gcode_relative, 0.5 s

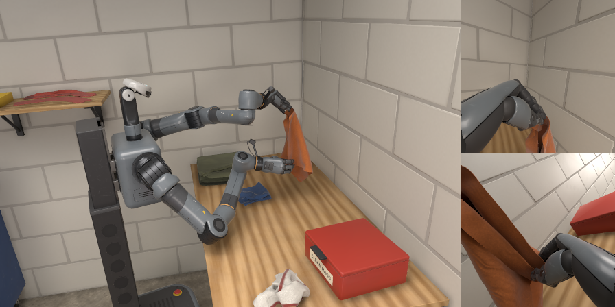R 674 -168 209, 92 29 -26, 30 -96 0, 0, tips 16 37 124, 24 53 125, 6 52 127, -13 48 121. L 669 -158 455, 77 -14 -62, -43 -83 -35, 0, tips 14 -42 124, 23 -45 123, 6 -53 126, -13 -48 121. Base. Camera -79 -1425 844, 33 87 -37, 92 -38 -6

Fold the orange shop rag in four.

T1 G91 G1 X-10.6 Y-18.2 Z6.5 A-0.1 B1.0 C3.1 S0.0
